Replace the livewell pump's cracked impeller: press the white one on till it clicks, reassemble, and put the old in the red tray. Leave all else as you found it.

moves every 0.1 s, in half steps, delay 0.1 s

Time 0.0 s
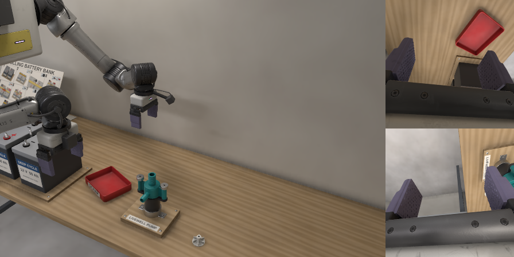C529 R416636431500600500545500589094e345598392 L462642510500600500455500411094e426625577

hold
B504500500
B513500500
B526500500
B539501500
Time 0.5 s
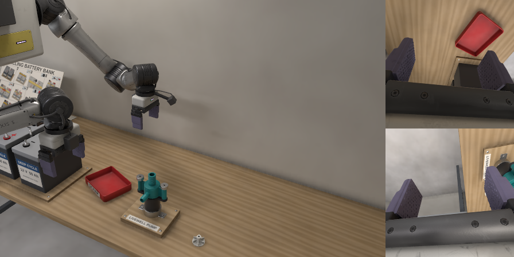C529 R419637430500600500545500589094e347598391 L465643509500600500455500411094e428625576

B550501500
B557500500
B561500500
B562501500
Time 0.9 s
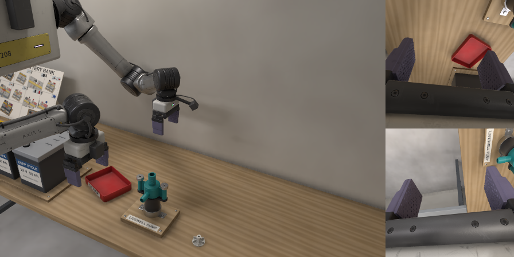C529 R440636419500600500545500589094e366598382 L486642499500600500455500411094e446625567

B560501500
B556500500
B548500500
B539501500
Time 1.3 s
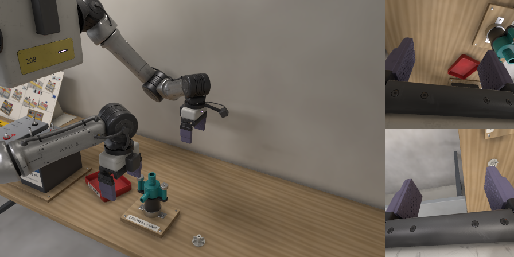C529 R463636408500600500545500589094e389598370 L509642487500600500455500411094e470625556

B527501500
B514500500
hold
hold
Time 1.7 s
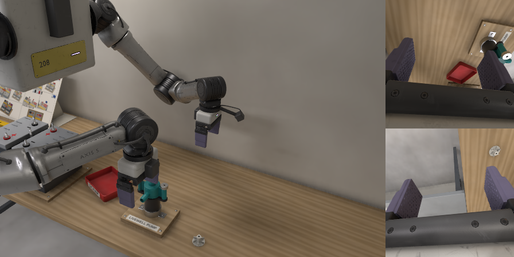C529 R473636403500600500545500589094e401598364 L519642483500600500455500411094e482625550

hold
hold
hold
hold
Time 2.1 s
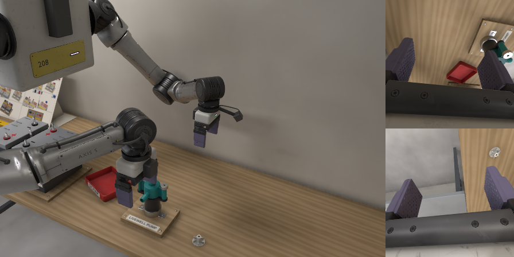C529 R472636404500600500545500589094e401598364 L518642483500600500455500411094e481625550

hold
R500504500 L500504500
R500516500e500516500 L500516500e500516500
R500534500e500534500 L500534500e500534500
R499548501e500544500 L499546501e499544501
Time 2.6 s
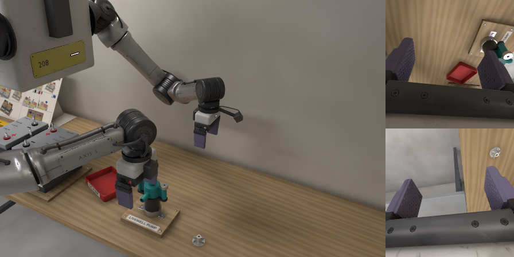C529 R472638404500600500545500589094e401599364 L518644483500600500455500411094e481626550

R500552500e499546501 L500552500e496544502
R500546500e499544501 L500546500e499542501
R500538500e500540500 L500538500e500540500
R500534500e501538499 L500534500e501538499
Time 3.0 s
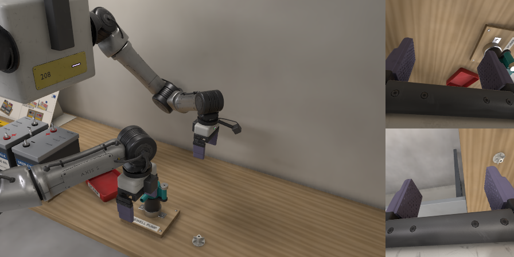C529 R472649404500600500545500589094e401609365 L518655483500600500455500411094e481636551

R500528500e501534499 L500528500e504536498
Re501520499 Le504522498
hold
L501500499
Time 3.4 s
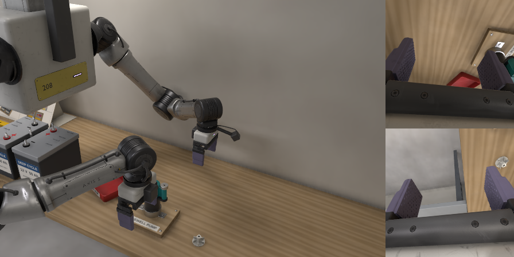C529 R472655404500600500545500589094e401616364 L518660483500600500455500411094e482643550

hold
hold
R500500527500512500460 L509474490495500490500e521480506
R501498555500526500460 L523444478491500483500e543456512
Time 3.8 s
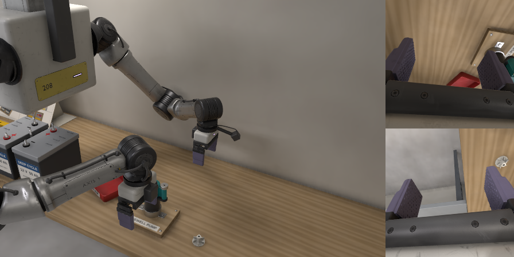C529 R472654404500600500545500589094e401616364 L518660483500600500455500411094e482643550

R503496582500540500460 L533422476491500481500e558436510
R503494595500552500500e546520539 L534412472489500479500e563422509
R501500501500500500500e500500500 L501500501500500500500
R501502460500476500460
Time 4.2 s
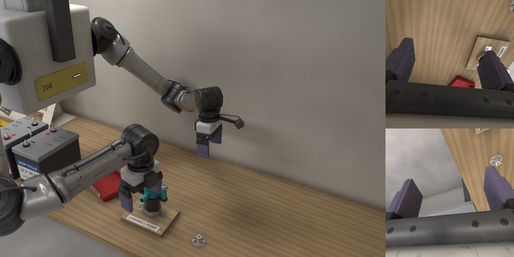C529 R472653420500600500569500573088e408620371 L522650479510599495455500411094e489635552

R499500472500490500467
L502500504
R500502503
hold
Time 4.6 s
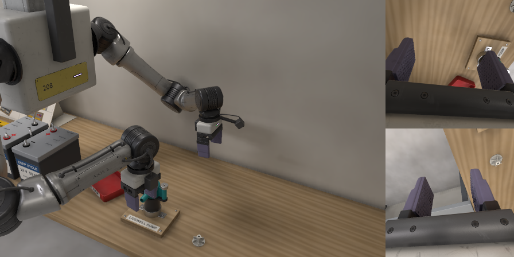C529 R472653415500600500560500580052e406619369 L522650479510599495455500411094e489635552

R501500517500508500500 L506498470495500490500e512486490
R499498543500520500500e520508516 L518496424489500476500e520480467
R501496569500536500500e538496521 L533488400483500468500e516482444
R499494589500548500500e554486528 L544476399482500467500
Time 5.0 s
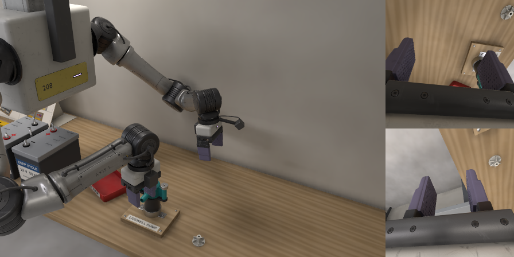C529 R472654419500600500566500575046e408620371 L524650472518598491455501410094e492633548

R499492602500554500500e562486536 L557458417483500465500
R500494606501558501500e563492544 L565440435482500464500
R500494606500558500500e563492553 L567422450482500464500
R500494606500558500500e559506565 L563408461483500465500
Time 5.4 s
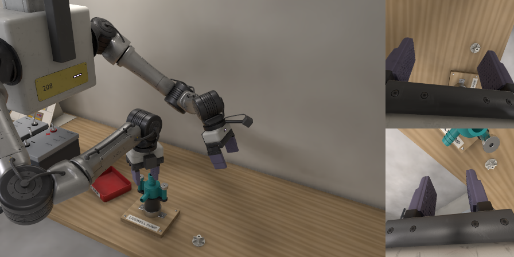C529 R472652438500600499587500549046e421618378 L534643454540590481456500410094e495628537

R501494596501558499500e545522569 L554400474483500468500
R501496582501556499500e532528565 L545394484486500471500
R498498561501542501500e522520550 L535390491489500476500
R499498537500522500500 L529388495491500481500
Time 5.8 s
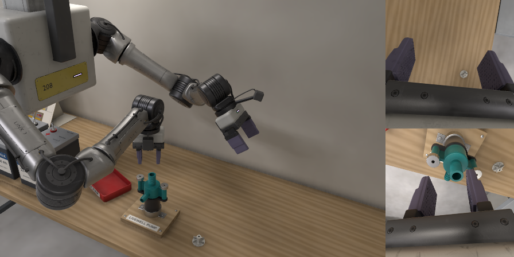C529 R472651462500600500600500502046e431621393 L548620446562572470456500410094e499619533

R501498517500508500500 L525388496491500483500
L518390498492500488500
L516390501495500490500
L513390501497502492500
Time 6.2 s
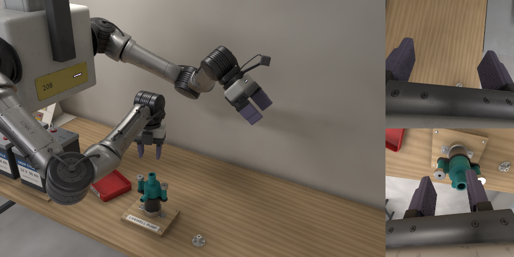C529 R472651467500600500600500491046e433623397 L553595446570562465456500410094e504608530

L509394502497500494500e516438485
L506398505498500496500e515436487
L505412507e511442488
L503428506499500499500
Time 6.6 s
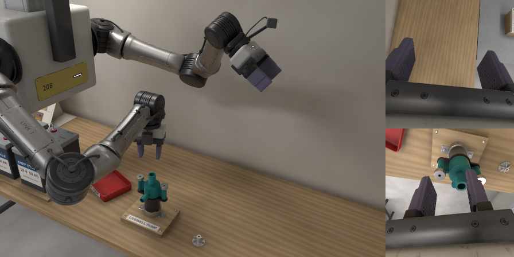C529 R472651467500600500600500491046e433623397 L555571446573558464455500411094e508595526

L502448504
L501466501
L500480500
hold
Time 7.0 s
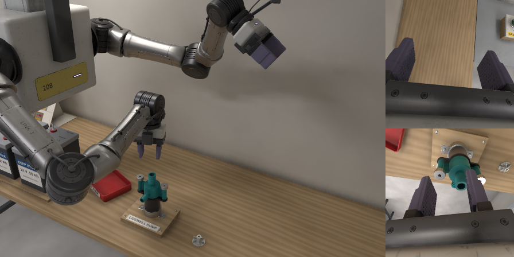C529 R472651467500600500600500492046e433623397 L556560447573557463455500411094e509587524

hold
R497498497500502500484
R482494484500504500500
R465490470500504500500
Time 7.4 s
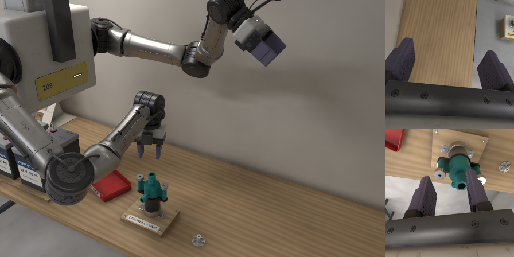C529 R472651467500600500600500491046e433623397 L556558447573557463455500411094e509586524

R463496469500504500500
R474510476500504500500
R487536488500504500500
R496558496
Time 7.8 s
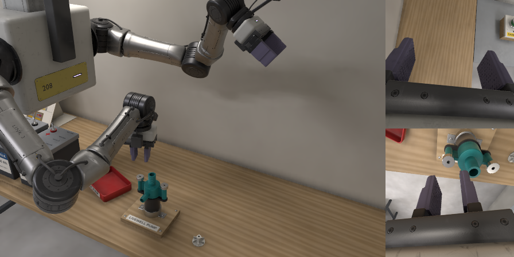C529 R465650461500600500599500488030e427624391 L556558447573557463455500411094e509586524

R500568500
R500568500
R500552500e487514499
R499532501
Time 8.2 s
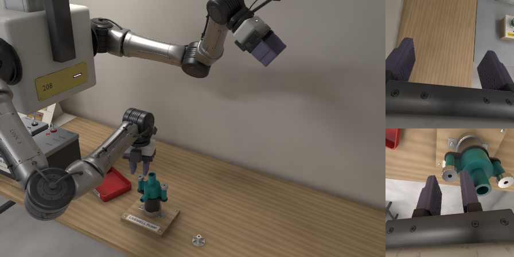C529 R465664460500600500599500487030e422630391 L556558447573557463455500411094e509586524

R501512499
R500504500
hold
hold
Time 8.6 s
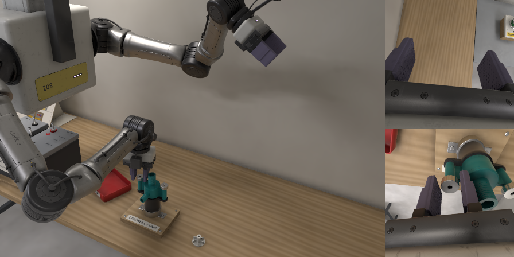C529 R464669460500600500599500487030e422631391 L556558447573557463455500411094e509586524

R500498500500500500470
hold
hold
hold
hold
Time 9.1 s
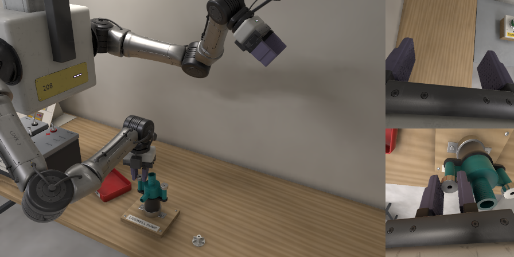C529 R464668460500600500599500487023e422631391 L556558447573557463455500411094e509586524

hold
R500500500500492500500
R500500500500454500500
R500500500500412500500
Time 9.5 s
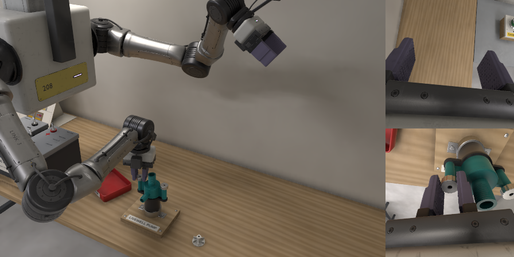C529 R464668460500600500600500494022e422631391 L556558447573557463455500411094e509586524

R500500500500394500500e523458483
R500500500500392500500
R500500500500390500500
R500500500500390500500e522456491
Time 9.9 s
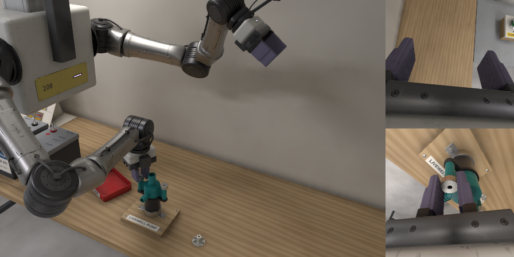C529 R464668460500600500574500567022e426623388 L556558447573557463455500411094e509586524

R501500501500390500500
R501500501500390500500
R501500501500390500500
R501500501500390500500e520460496
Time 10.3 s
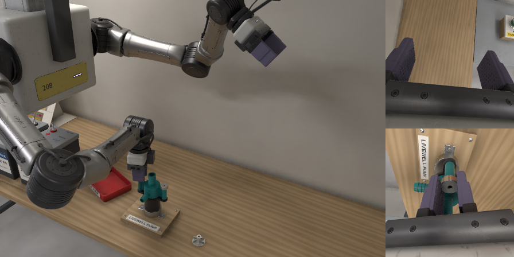C529 R464668460500600500500500600022e431614386 L556558447573557463455500411094e509586524

R501500501500390500500
R500502503500390500500
R500502503501390499500e518462501
R500502503501390499500
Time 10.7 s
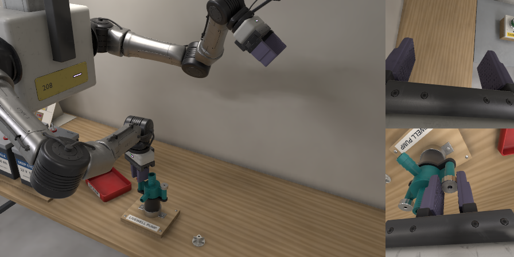C529 R464668460500600500426500567022e435606386 L556558447573557463455500411094e509586524

R500502503500390500500
R500502503500390500500
R500502503500390500500
R500502503500390500500
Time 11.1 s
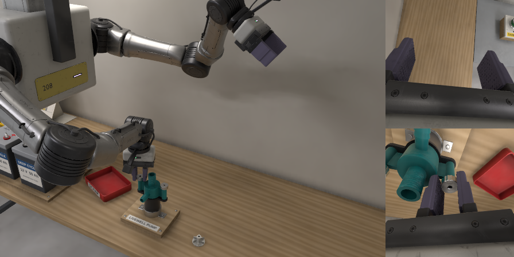C529 R464668460500600500400500501022e438598386 L556558447573557463455500411094e509586524

R500502503500390500500e516466509
R500502503500390500500
R500502503500390500500
R499502501500390500500
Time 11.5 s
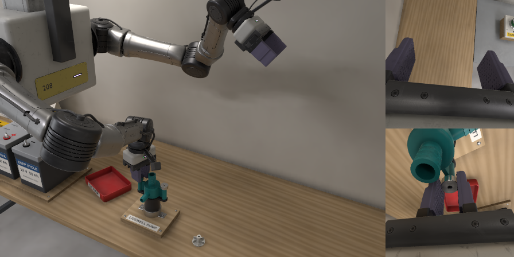C529 R465668460500600500441500419022e442591388 L556558447573557463455500411094e509586524

R499502501500390500500e513470512
R499502501500390500500
R499502501500390500500
R499502501500390500500
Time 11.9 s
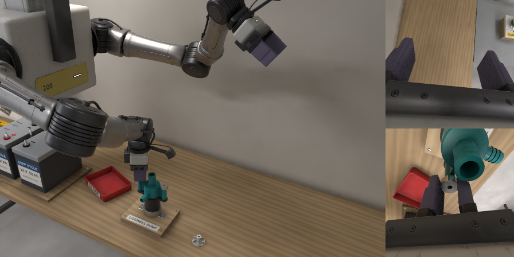C529 R465668460500600500520500402022e444584390 L556558447573557463455500411094e509586524

R499502501500390500500e512472516
R499502501500398500500
R499502501500438500500
R499502501500478500500
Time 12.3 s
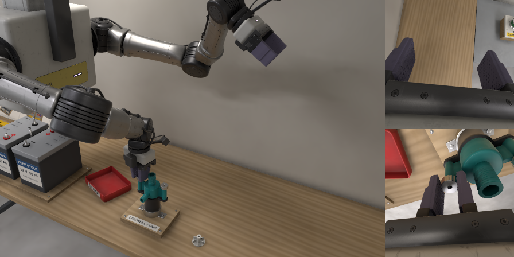C529 R465668460500600500579500438022e447578394 L556558447573557463455500411094e509586524

hold
hold
R499502501500500500510
R499502501500500500506
hold
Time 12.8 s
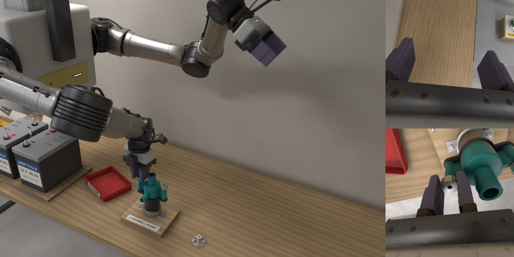C529 R465668460500600500585500447022e447578394 L556558447573557463455500411094e509586524

hold
R500500500500506500500
R501500499500528500500
R500500500500554500500
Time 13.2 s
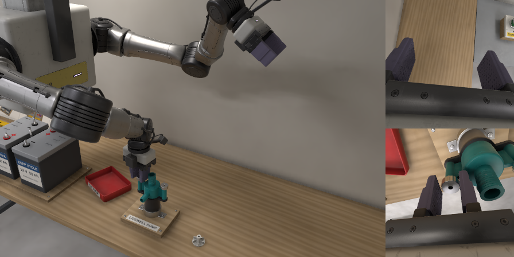C529 R464668460500600500582500443028e447578394 L556558447573557463455500411094e509586524

R500500500500582500500
R500500500500600500500e493520490
R500500500500608500500
R501498501500610500500
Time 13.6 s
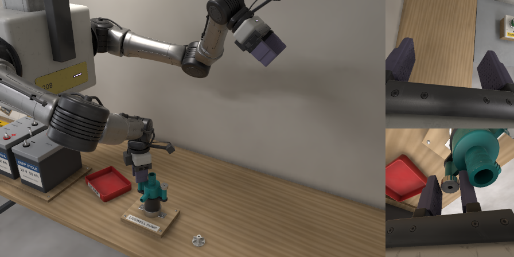C529 R464668460500600500531500405028e445582392 L556558447573557463455500411094e509586524

R500500500500610500500
R500502500500610500500
R500500500500610500500
R500500500500608500500e488528492
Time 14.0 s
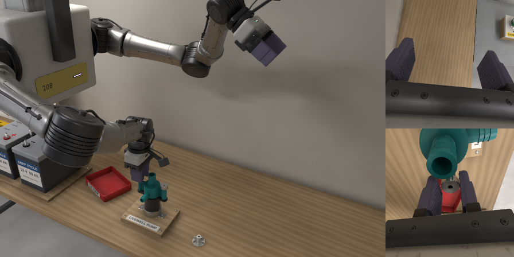C529 R464668460500600500459500409028e442589389 L556558447573557463455500411094e509586524

R500500500500608500500
R500500500500610500500
R500500500500610500500
R500502500500610500500e487528493
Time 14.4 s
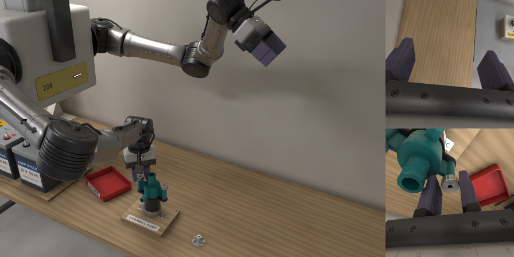C529 R464668460500600500402500479028e439595387 L556558447573557463455500411094e509586524

R500502500500610500500
R500500500500610500500
R499500501500610500500
R500500500500610500500e484534499
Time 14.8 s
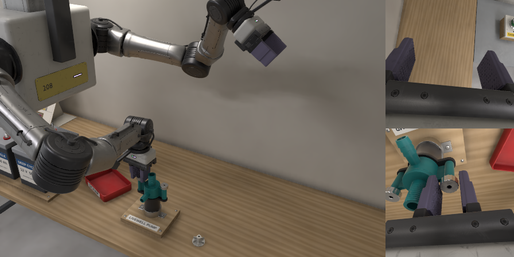C529 R464668460500600500419500558028e436603386 L556558447573557463455500411094e509586524

R500500500500610500500
R500500500500610500500
R500502500501610501500e482536502
R500502500500610500500
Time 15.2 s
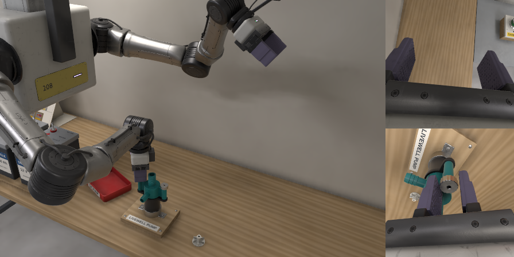C529 R464668460500600500489500599028e432611386 L556558447573557463455500411094e509586524

R500500500500610500500
R500500500500610500500e480536506
R500500500500608500500
R500500500500606500500
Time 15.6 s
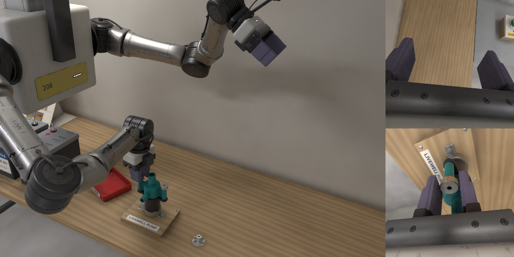C529 R464668460500600500566500575028e428619387 L556558447573557463455500411094e509586524

R500500500500590500500
R500500500500568500500e489522506
R500500500500538500500
hold
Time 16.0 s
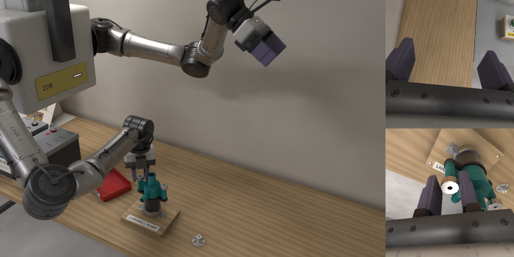C529 R464668460500600500597500523028e424626389 L556558447573557463455500411094e509586524

R500500500
hold
R500500500500500500472
hold
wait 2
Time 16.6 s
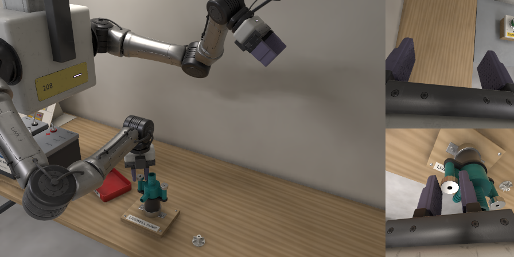C529 R464668460500600500598500522028e424627389 L556558447573557463455500411094e509586524

hold
hold
R500500500500496500500
R500500500500474500500
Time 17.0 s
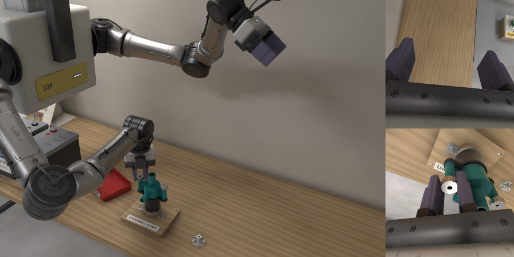C529 R464668460500600500598500522022e424627389 L556558447573557463455500411094e509586524

R500500500500446500500
R500500500500418500500
R500500500500400500500e521460489
R500500500500392500500
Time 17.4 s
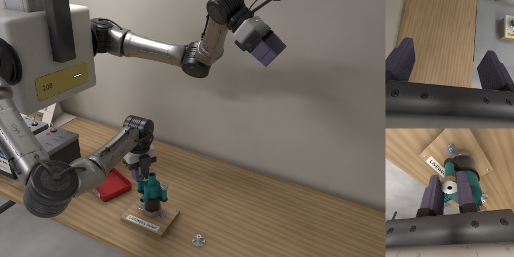C529 R464668460500600500576500565022e426623388 L556558447573557463455500411094e509586524

R501500501500390500500
R501500501500390500500e522458493
R501500501500392500500
R501500501500390500500
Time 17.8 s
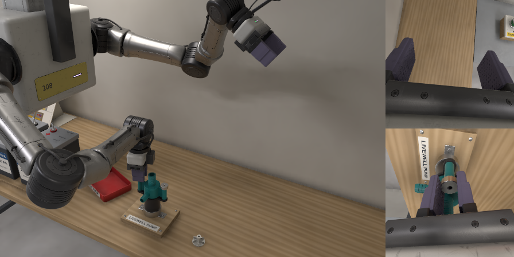C529 R464668460500600500504500600022e431614386 L556558447573557463455500411094e509586524

R501500501500390500500
R501500501500390500500e520462502
R500500503501390499500
R500502503501390499500
